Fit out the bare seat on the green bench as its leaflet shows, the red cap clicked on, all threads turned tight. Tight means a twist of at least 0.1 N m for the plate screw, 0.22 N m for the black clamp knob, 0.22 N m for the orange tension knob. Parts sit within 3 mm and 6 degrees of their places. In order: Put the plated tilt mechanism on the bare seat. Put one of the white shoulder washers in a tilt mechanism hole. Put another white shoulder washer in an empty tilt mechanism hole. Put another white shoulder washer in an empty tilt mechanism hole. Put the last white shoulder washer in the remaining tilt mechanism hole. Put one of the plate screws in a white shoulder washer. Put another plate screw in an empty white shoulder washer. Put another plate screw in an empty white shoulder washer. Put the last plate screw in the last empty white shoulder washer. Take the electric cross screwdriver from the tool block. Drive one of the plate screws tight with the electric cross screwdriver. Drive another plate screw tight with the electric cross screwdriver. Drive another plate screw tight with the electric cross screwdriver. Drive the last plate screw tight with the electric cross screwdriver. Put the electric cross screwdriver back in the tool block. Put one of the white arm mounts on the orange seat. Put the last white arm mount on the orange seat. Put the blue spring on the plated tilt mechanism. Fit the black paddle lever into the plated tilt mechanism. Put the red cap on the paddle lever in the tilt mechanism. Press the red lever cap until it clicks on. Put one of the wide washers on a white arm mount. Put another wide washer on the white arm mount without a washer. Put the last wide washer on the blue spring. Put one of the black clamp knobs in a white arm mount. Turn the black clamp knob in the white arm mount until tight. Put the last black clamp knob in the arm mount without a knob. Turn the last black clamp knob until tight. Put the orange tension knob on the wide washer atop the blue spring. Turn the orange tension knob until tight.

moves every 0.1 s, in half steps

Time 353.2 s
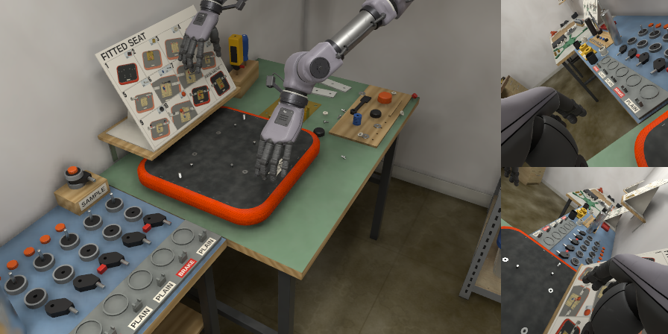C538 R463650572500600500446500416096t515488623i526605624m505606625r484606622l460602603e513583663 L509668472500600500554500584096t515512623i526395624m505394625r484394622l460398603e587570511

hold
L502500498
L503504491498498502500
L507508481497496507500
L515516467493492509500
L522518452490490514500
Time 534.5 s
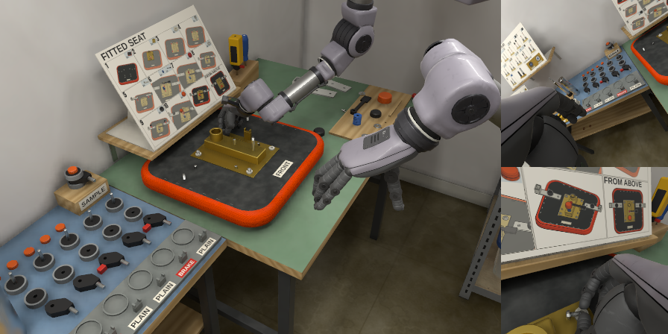C538 R471707562459590486479505598000t516536608i522555609m505544572r489540564l473538558e568632564 L538622387498600492597500475096t515512623i526395624m505394625r484394622l460398603e629613406

hold
Rt500499500i500502500
Rt500496500i501505500m500500502r500500501l500500501
Rt500494500i501507500r500500502
Rm500500502
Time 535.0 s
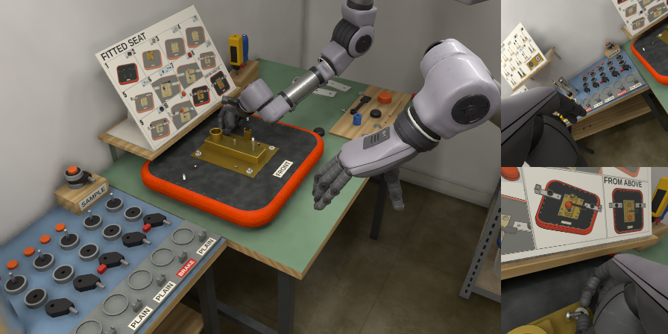C538 R471708562459590486479505598003t516533608i522559609m505543573r489540565l473538559e568632564 L538622387498600492597500475096t515512623i526395624m505394625r484394622l460398603e629613406

Rl500500501
hold
Ri500501500
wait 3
R502502500
R504502497
hold
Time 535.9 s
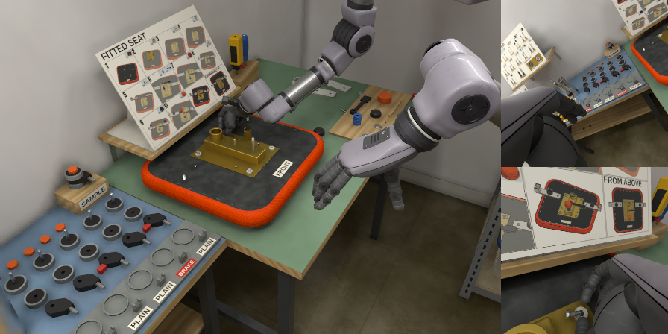C538 R471708562459590487479505598008t516530608i522563609m505544574r489540566l473538560e568632564 L538622387498600492597500475096t515512623i526395624m505394625r484394622l460398603e629613406

hold
hold
Rt500504500i500497500
Rt500505500i500495500
hold
Rt500503500i500495500
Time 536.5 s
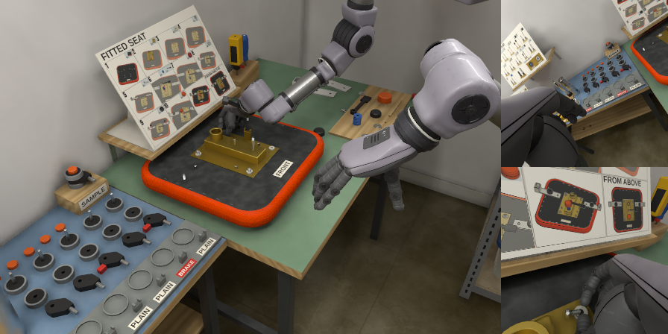C538 R471708562459590486479505598002t516535608i522558609m505544574r489540566l473538560e568632564 L538622387498600492597500475096t515512623i526395624m505394625r484394622l460398603e629613406

Ri500495500
Rt500502500i500495500
Rt500503500i500495500
Rt500503500i500496500
Rt500504500
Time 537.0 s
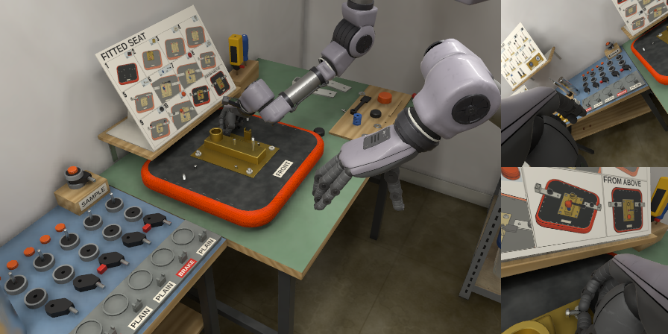C538 R471708562459590486479505598000t516537608i521551610m505544574r489540566l473538560e568632564 L538622387498600492597500475096t515512623i526395624m505394625r484394622l460398603e629613406

Rt500504500
Rt500500499i500499499
Rt500500499i500498499m500500499r500500499l500500499
hold
Rt500501500m500500498r500500498
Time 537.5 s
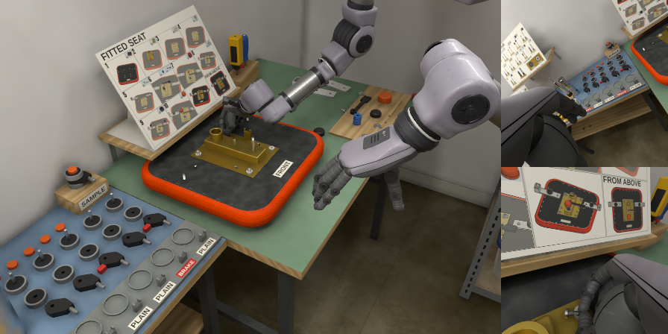C538 R471708562459590487479505598000t515537608i521549609m505544573r489540565l473538559e568632564 L538622387498600492597500475096t515512623i526395624m505394625r484394622l460398603e629613406

Rl500500499
hold
R498500502
hold
R496498501
R494500501
R494500501
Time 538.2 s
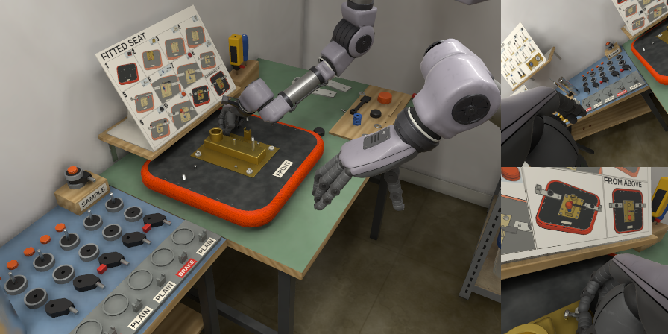C538 R471707562459590487479505598000t515538608i521549609m505544572r489540564l473538558e568632564 L538622387498600492597500475096t515512623i526395624m505394625r484394622l460398603e629613406

R496500501
hold
R498502500
hold
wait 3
Rt500498500i500503500
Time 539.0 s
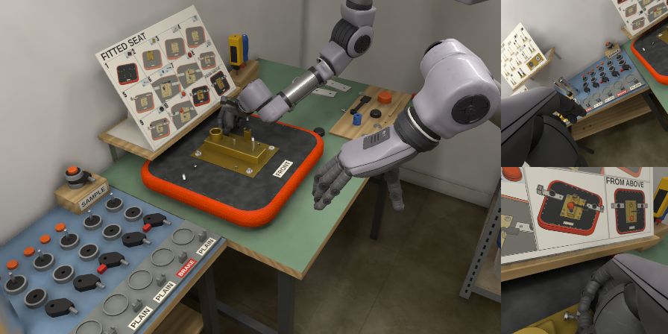C538 R470708562459590486479505598000t515538608i521549609m505544572r489540564l473538558e567632564 L538622387498600492597500475096t515512623i526395624m505394625r484394622l460398603e629613406

Rt500495501i501509501m500500501r500500501l500500501
Rt500493501i501512500m500500502r500500502
Rt500493501
Rt500494501l500500501
Rt499495501
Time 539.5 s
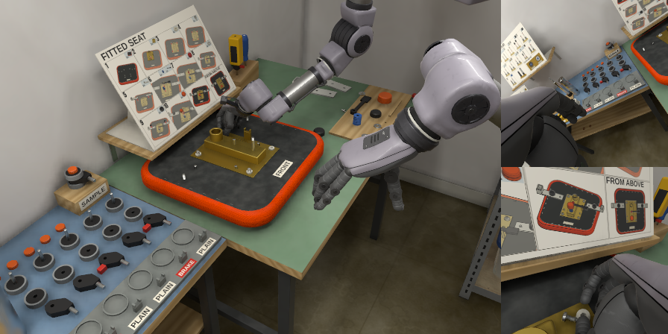C538 R470708562459590486479505598007t516531608i522562609m505544574r489540566l473538559e567632564 L538622387498600492597500475096t515512623i526395624m505394625r484394622l460398603e629613406

hold
hold
hold
hold
Rt500501500
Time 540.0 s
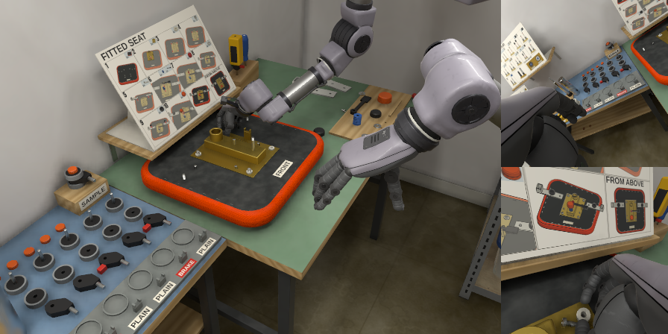C538 R470708562459590486479505598010t515528609i522562609m505544574r489540566l473538560e567632564 L538622387498600492597500475096t515512623i526395624m505394625r484394622l460398603e629613406

R500500500t500502500
R502500500
R506498499
R506498497
R504500497
hold
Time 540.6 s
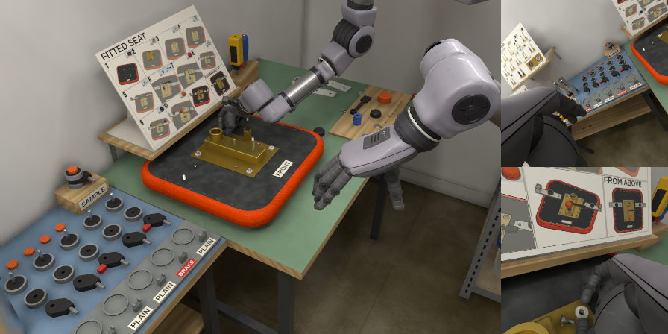C538 R471708562459590487479505598008t515530609i522562609m505544574r489540566l473538560e568632564 L538622387498600492597500475096t515512623i526395624m505394625r484394622l460398603e629613406

hold
Rt501502500i500498501
R502500500t500505500i499496501
Ri499495500
Rt500504500i500494500
Rt500503500i499494500
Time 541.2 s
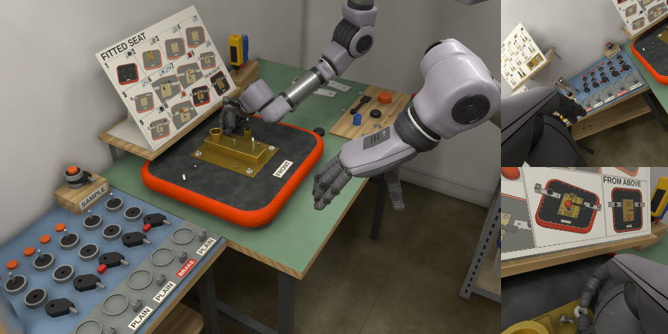C538 R471708562459590487479505598000t515535609i522556610m505544574r489540566l473538560e568632564 L538622387498600492597500475096t515512623i526395624m505394625r484394622l460398603e629613406

Rt500503500i499495500
Rt500503499i499495499
Rt500501499
Rt500499499i500499499m500500499r500500499l500500499
Rt501500500i500499500
Rt500501500m500500498
Rr500500499l500500499
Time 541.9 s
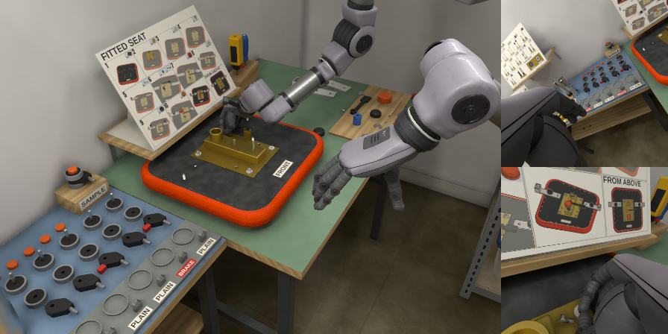C538 R471708562459590486479505598000t516537608i521550609m505544573r489540565l473538559e568632564 L538622387498600492597500475096t515512623i526395624m505394625r484394622l460398603e629613406

hold
R498500500t500501500i500499499
hold
R496500501
R496500503
R494500503
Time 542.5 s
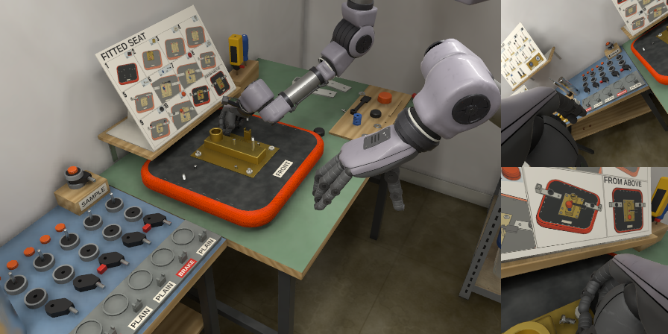C538 R471708562459590486479505598000t515537608i521549609m505544572r489540564l473538558e568632564 L538622387498600492597500475096t515512623i526395624m505394625r484394622l460398603e629613406

R494500503
R494500503
hold
R498502500
hold
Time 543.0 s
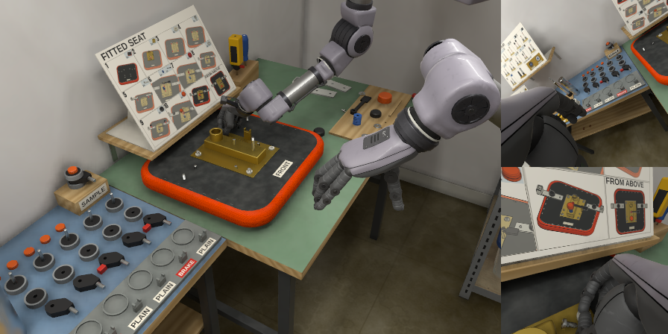C538 R470708562459590486479505598000t515538608i521549609m505544572r489540564l473538558e567632564 L538622387498600492597500475096t515512623i526395624m505394625r484394622l460398603e629613406

hold
R500502500
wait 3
Rt500498500i500504500m500500501
Rt500494501i501510501m500500502r500500501l500500501
Rt500492502i501512501r500500502
Rt500493501
Rt499494501l500500501
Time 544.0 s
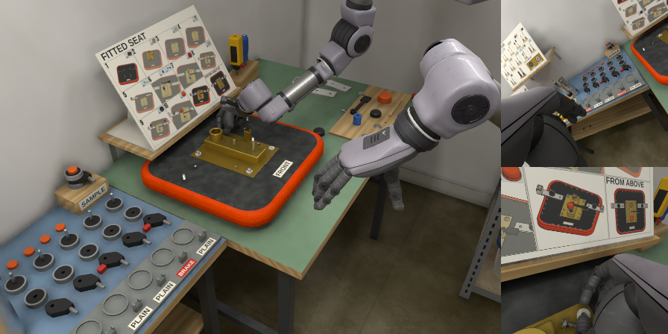C538 R470708562459590486479505598006t516532608i522562610m505544574r489540566l473538559e567632564 L538622387498600492597500475096t515512623i526395624m505394625r484394622l460398603e629613406

Rt499495501
hold
hold
Rt500501500
Rt500502500
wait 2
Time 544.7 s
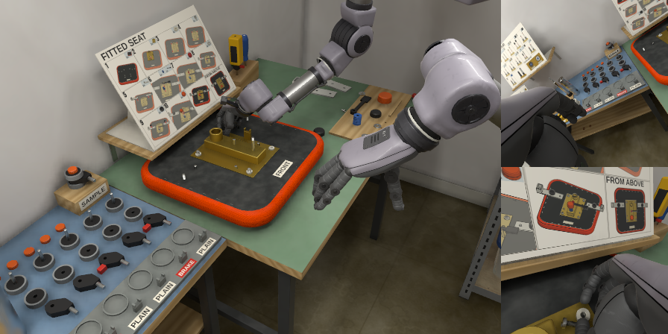C538 R470708562459590486479505598008t515530609i522562610m505544574r489540566l473538560e567632564 L538622387498600492597500475096t515512623i526395624m505394625r484394622l460398603e629613406

R500476500i500501500
R500448500
R500422502500498498500
R498404500502496498500
R498394498504492497500
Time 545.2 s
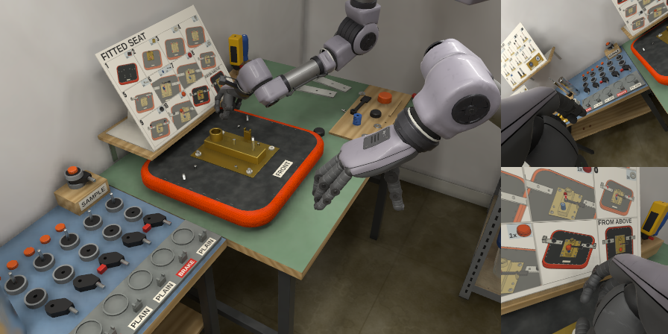C538 R470689562461591486476505597008t515530609i522563610m505544574r489540566l473538560e572631567 L538622387498600492597500475096t515512623i526395624m505394625r484394622l460398603e629613406

R498392498508490497500
R496390499509486494500
R495390497511480494500
R493396497515474493500
R495412495519472493500
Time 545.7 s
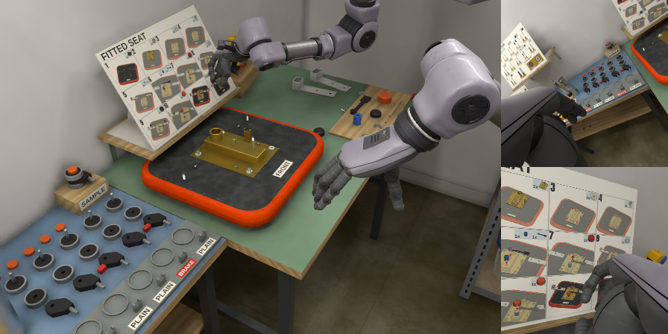C538 R469661562468594489459496591008t515530609i522563610m505544574r489540566l473538560e572631571 L538622387498600492597500475096t515512623i526395624m505394625r484394622l460398603e629613406

R495434495521470494500
R495454495521470494500
R495480495522470496500
R495502493522470498500
R499530492520470499500
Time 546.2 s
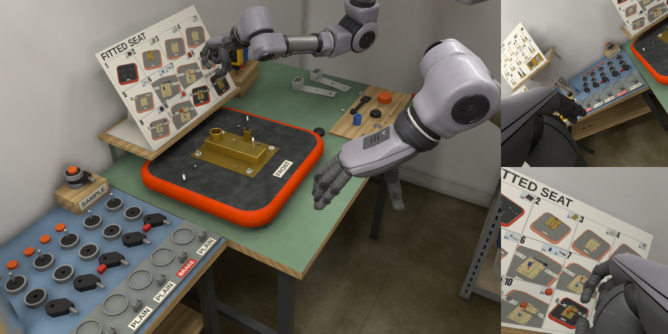C538 R468654560473596501435481574008t515530609i522563610m505544574r489540566l473538560e571631570 L538622387498600492597500475096t515512623i526395624m505394625r484394622l460398603e629613406

R499556494520472499500
R499582494516476501500
R499602494513480504500
R499610496509486503500
R500608498507490503500
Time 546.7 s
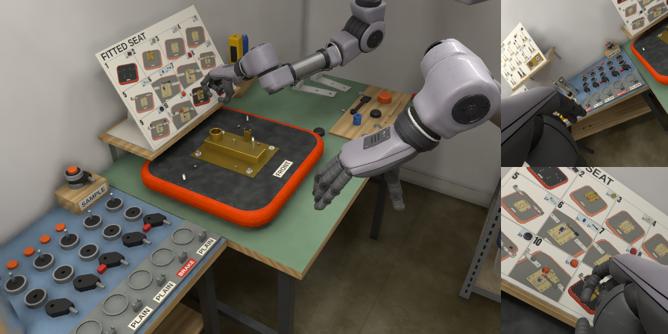C538 R468678560472596509423472558008t515530609i522563610m505544574r489540566l473538560e577631570 L538622387498600492597500475096t515512623i526395624m505394625r484394622l460398603e629613406

R500598498
R502584500500498500500
R500558500500498500500
R500538500
R500520500
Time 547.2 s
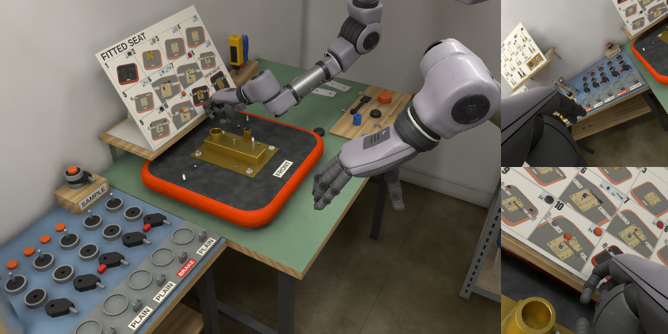C538 R468695559471595510422471555008t515530609i522563610m505544574r489540566l473538560e574631568 L538622387498600492597500475096t515512623i526395624m505394625r484394622l460398603e629613406

R500512500
hold
hold
hold
R499516496500502500500t500501500i500499500
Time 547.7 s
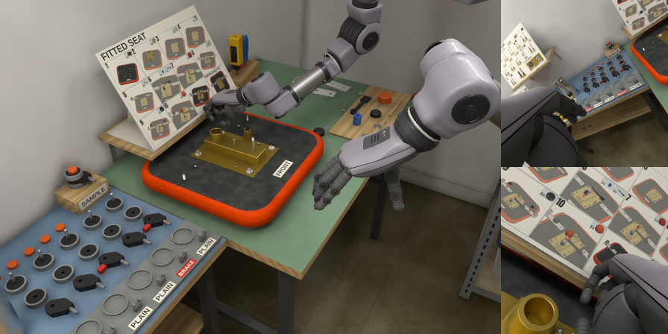C538 R468697559471595510422471556008t515530609i522563610m505544574r489540566l473538560e573631568 L538622387498600492597500475096t515512623i526395624m505394625r484394622l460398603e629613406

R497534492
R496542490500502500500
R495540493500504500500
R497532496
R500522498
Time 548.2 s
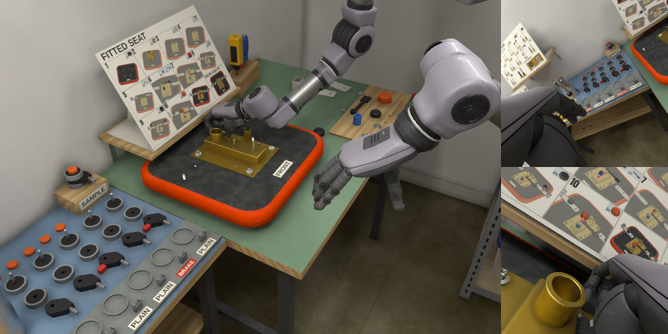C538 R467707557471595510424471557007t515531609i522562610m505544574r489540566l473538560e568632564 L538622387498600491597500475096t515512623i526395624m505394625r484394622l460398603e629613406

R502512502
R500504500
hold
Rt500500499
Rt501501500i500498500
R500502502500500502500t500504500i499495500
Ri499494500
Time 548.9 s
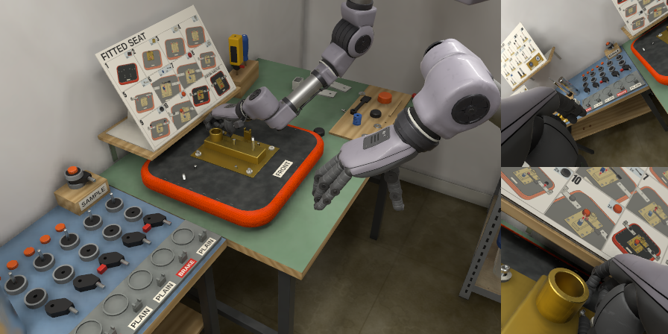C538 R467707557471595510424471557005t515532609i522560610m505544574r489540566l473538560e567632564 L538622387498600492597500475096t515512623i526395624m505394625r484394622l460398603e629613406

Rt500504500i499494500
Rt500503500i499494500
Rt500503500i499494500
Rt500499499i500499499
Rt501501498i500498497m500500499r500500498l500500499
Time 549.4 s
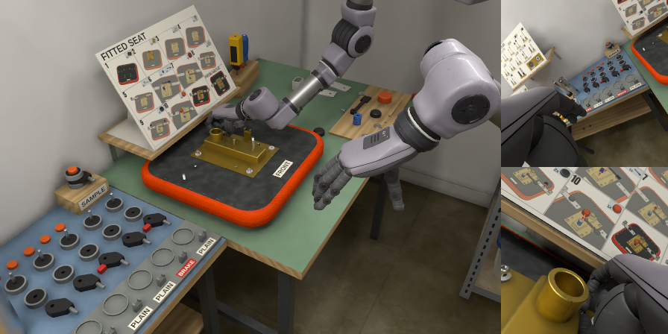C538 R467707557471595510424470558000t515535609i521553611m505544574r489540566l473538560e567632564 L538622387498600492597500475096t515512623i526395624m505394625r484394622l460398603e629613406

Rt501502498i500499498m500500497r500500497l500500497
R500500500t501504499i500497499
Rm500500497r500500497
Rm500500497r500501498l500501498
Rr500501498
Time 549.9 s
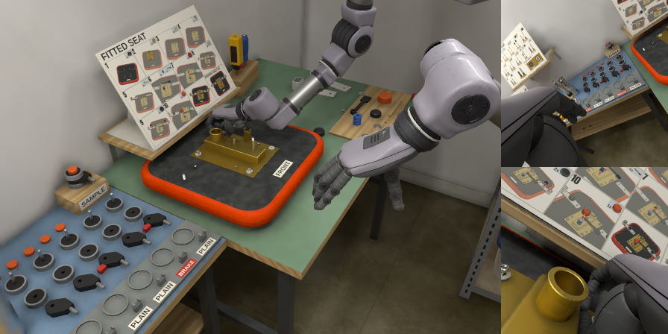C538 R467707558471595510424470557000t516537608i521551609m505544570r489540562l473538556e567632564 L538622387498600492597500475096t515512623i526395624m505394625r484394622l460398603e629613406

Ri500498499
R500496500
R500492500
R500488500t500502499
R500482500
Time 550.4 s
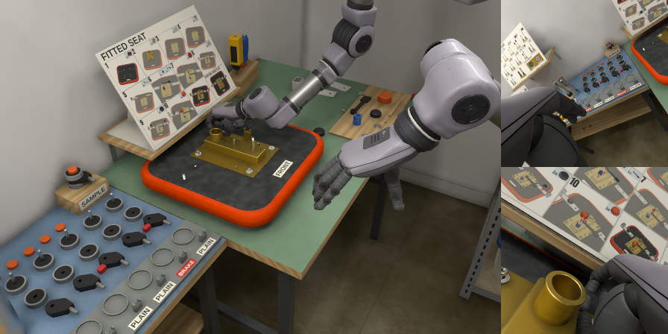C538 R467706558471595510424470557000t516537608i521551609m505544569r489541561l473539555e568632564 L538622387498600492597500475096t515512623i526395624m505394625r484394622l460398603e629613406

R504470501500494498500
R509462505500488498500
R516464507499480496500t500501500i500499500
R521470506499470494500
R526478508499464494500
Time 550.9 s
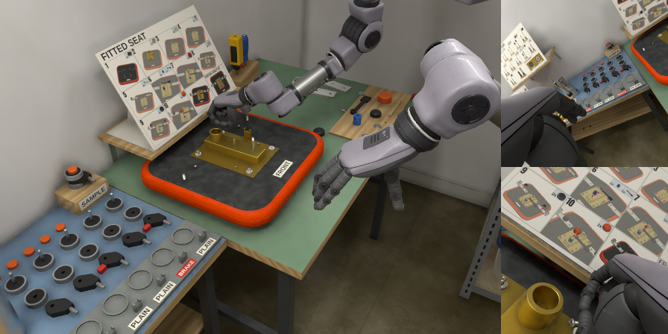C538 R470697558473596505415473545000t515538608i521550609m505544569r489541561l473539555e576631571 L538622387498600492597500475096t515512623i526395624m505394625r484394622l460398603e629613406

R528482507499464494500i500498500
R530486507499464494500
R529490505499464494500t500502499i500498499
R531492505499462494500
R527494505499468496500i500498499
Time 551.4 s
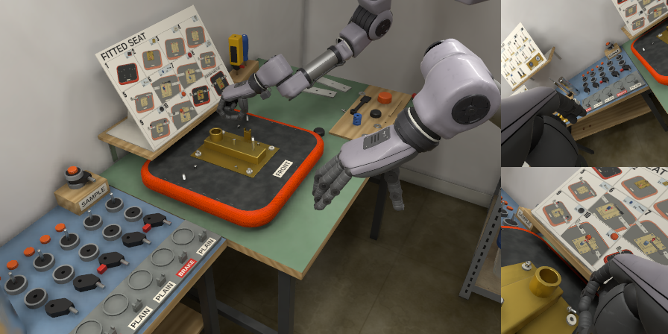C538 R478694560478597496403479514000t515538608i521549609m505544569r489541561l473539555e585627584 L538622387498600492597500475096t515512623i526395624m505394625r484394622l460398603e629613406

R517496503500482498500t501502500
hold
hold
hold
Rt500503499
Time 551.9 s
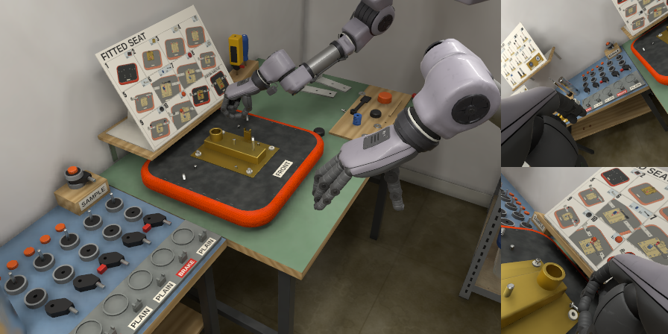C538 R480693560479598495402479507000t515539608i521549609m505544569r489541561l473539555e587625587 L538622387498600492597500475096t515512623i526395624m505394625r484394622l460398603e629613406

R498500500500504500500t500502499i500500499
R494500501500512502500t500497500i500506500m500500502r500500502l500499502
R488500502501522504500t500492501i501512500m500500505r500499504l500499504
R484502501499532504500t500490502i501513501m500500505r500499505
R482502501499536504500t500493500
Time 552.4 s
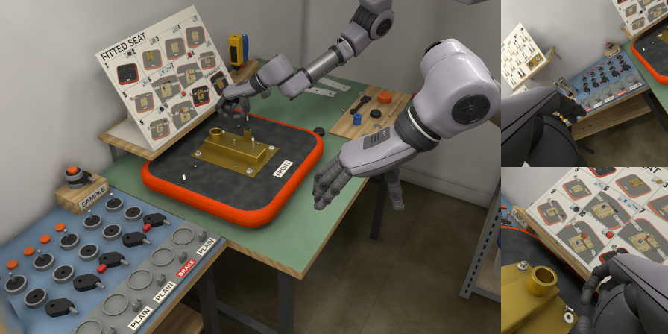C538 R477694560476597498406477525007t515531609i522562609m505543573r489540565l473538559e585627583 L538622387498600492597500475096t515512623i526395624m505394625r484394622l460398603e629613406

R482502501501538504500l500500501
R482502503503540504500m500500501
R482502501503538504500
R480504501503538504500
R480506501503538504500
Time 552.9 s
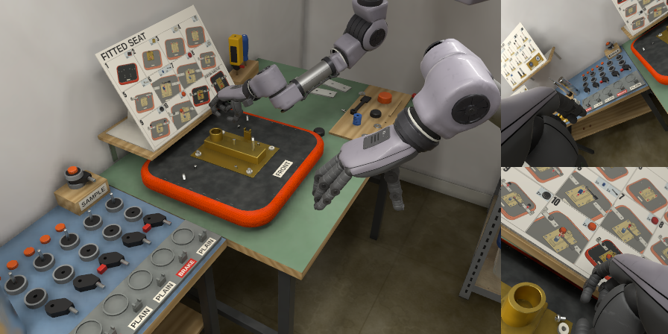C538 R472694562474596509422473556010t515529608i522564610m505543574r489540566l473538560e579630572 L538622387498600491597500475096t515512623i526395624m505394625r484394622l460398603e629613406

R480506501503536504500
R484506501503532504500
R488506502503524504500
R492506501500516502500
R496506501500510500500
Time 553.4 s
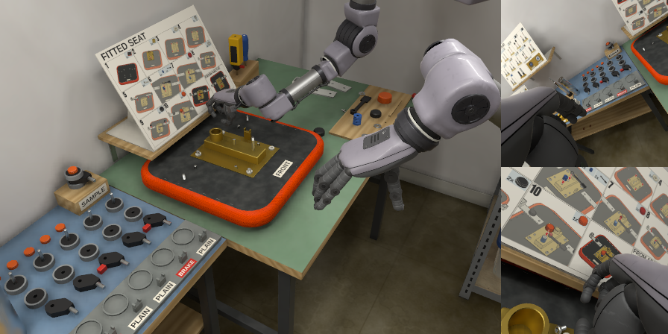C538 R469696562474595516437471572010t515529608i522564610m505543574r489540566l473538560e570632563 L538622387498600492597500475096t515512623i526395624m505394625r484394622l460398603e629613406

R498504500500506500500
hold
R500502500
hold
hold
hold
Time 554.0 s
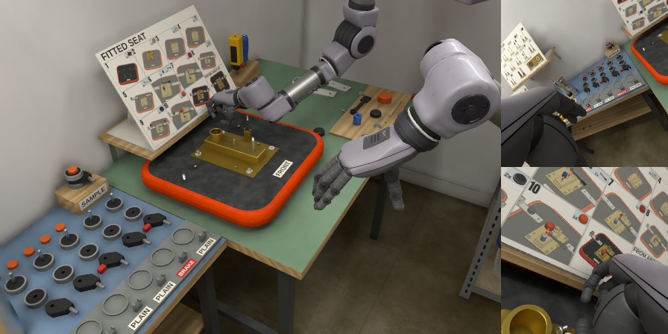C538 R469696562474595517438471573010t515529608i522564610m505543574r489540566l473538560e569632563 L538622387498600492597500475096t515512623i526395624m505394625r484394622l460398603e629613406

hold
hold
hold
R500500502
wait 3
R497516496500504500500t500502500i500498499
R495534493500508500500t501503499i500497498m500500498r500500498l500500498
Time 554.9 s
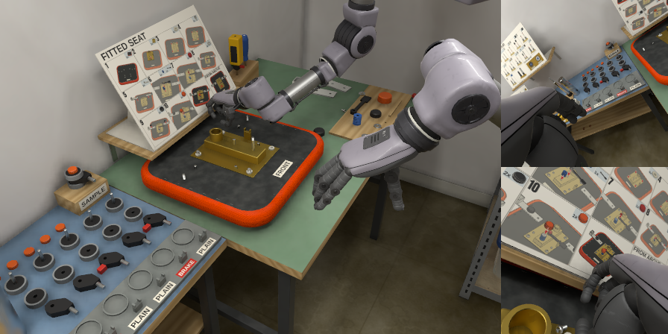C538 R469698562474595517439471574009t515529608i522563610m505543574r489540566l473538560e568632562 L538622387498600492597500475096t515512623i526395624m505394625r484394622l460398603e629613406

R492540491500508500500t500501500i500499500m500500499r500500499l500500499
R493538493502508500500t500502500i500499500m500500498r500500498l500500499
R497532496m500500497r500501498l500500498
R498524498i500499499r500500497
R498512502t500499500i500501500m500500502r500500502l500500502
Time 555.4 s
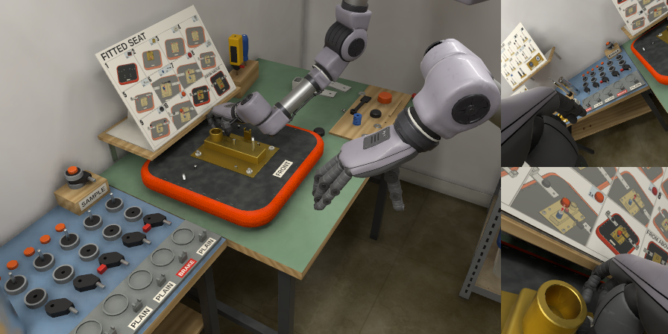C538 R467707561475595519443470577005t515532608i522561609m505544571r489541563l473538557e561631557 L538622387498600492597500475096t515512623i526395624m505394625r484394622l460398603e629613406

Ri500501501
Ri500502502m500500503
Rt500498501
R498500502t500497501i500503501
R498490502t500496501i500503500
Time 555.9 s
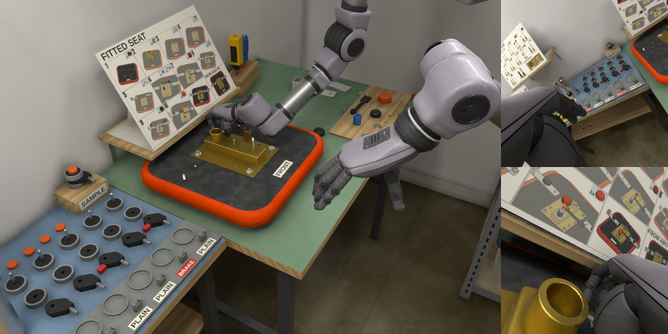C538 R468707561475595519443470577007t516531608i522562610m505543574r489540566l473538560e561631557 L538622387498600492597500475096t515512623i526395624m505394625r484394622l460398603e629613406

R498476502t500496501
R501460504t500498500i500503500
R503452506t500501500
R505462507i500501500
R507476505i500499500
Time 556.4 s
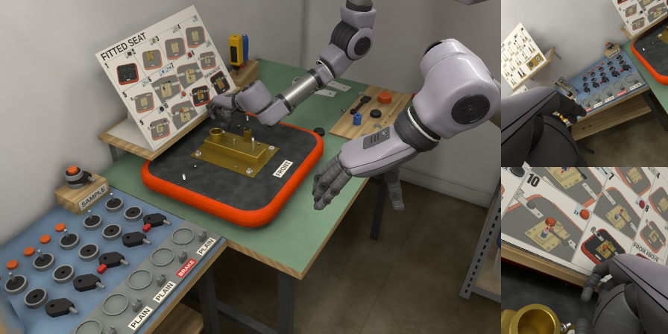C538 R469698562475595519443470577010t516529609i523565610m505543574r489540566l473538560e566632560 L538622387498600492597500475096t515512623i526395624m505394625r484394622l460398603e629613406

R504486501
R500492500
R500496500
R500498502
hold
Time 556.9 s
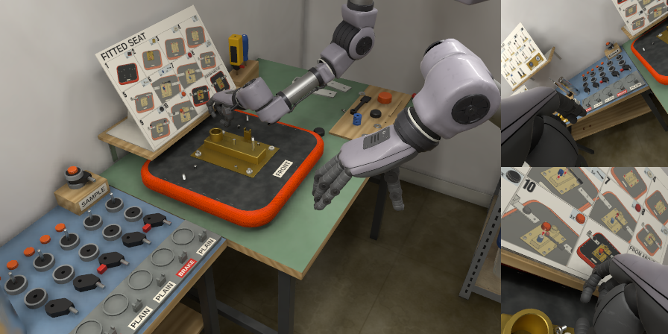C538 R469696562475595519443470577009t516530609i522564610m505543574r489540566l473538560e567632560 L538622387498600492597500475096t515512623i526395624m505394625r484394622l460398603e629613406

hold
hold
R497518496t500499499i500499499
R493536495498502500500t500502499i500497499m500500499r500500499l500500499
R493542493t500501500i500498500m500500501r500499500l500500499
R493540495t500501500i500499500m500500501r500499500
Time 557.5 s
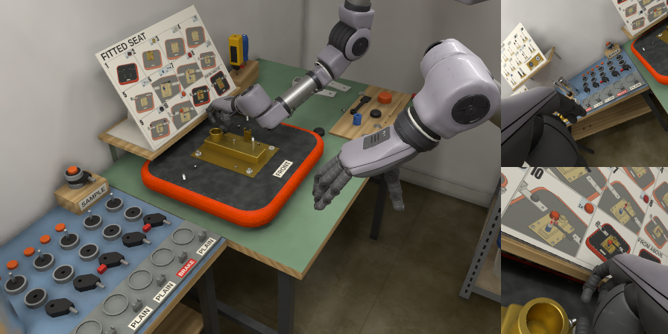C538 R468702561475595518444470577007t516531608i522562609m505543574r489540565l473538559e564632558 L538622387498600492597500475096t515512623i526395624m505394625r484394622l460398603e629613406

R497534496500502500500t500502499i500498499m500500498r500500498l500500499
R498524498t500501500i500501500m500500499r500501500l500500501
R498512500m500500501l500500501
Rt500499501m500500501
Rr500500501
hold
Ri500502501
Rt500498501
hold
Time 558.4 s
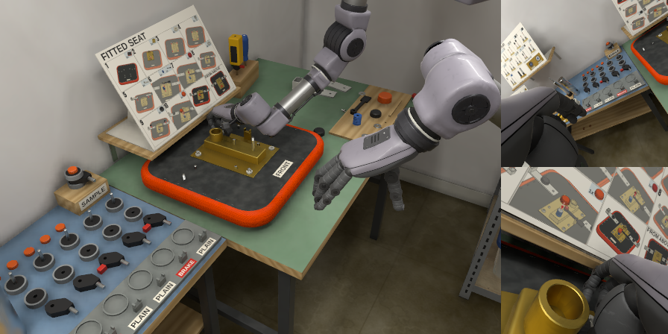C538 R467707561475595519445470578006t515532608i522562610m505544574r489540566l473538560e561631557 L538622387498600492597500475096t515512623i526395624m505394625r484394622l460398603e629613406

R498502502
Rt500503500i500497500
Rt500505500i499495500
hold
Rt500504500i499495500
Ri499495500
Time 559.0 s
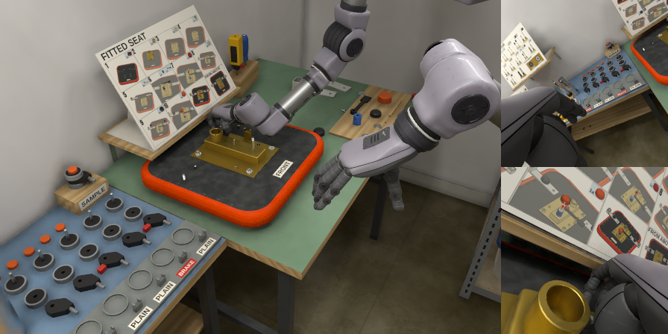C538 R467707561476595518445471578000t515536608i522556610m505544574r489540566l473538560e560631557 L538622387498600492597500475096t515512623i526395624m505394625r484394622l460398603e629613406

Rt500503500i499495500
Rt500499499i500499499
Rt501501498i500498498m500500498r500500498l500500499
Rm500500497r500500497l500500497
Rt501503499i500497499m500500497
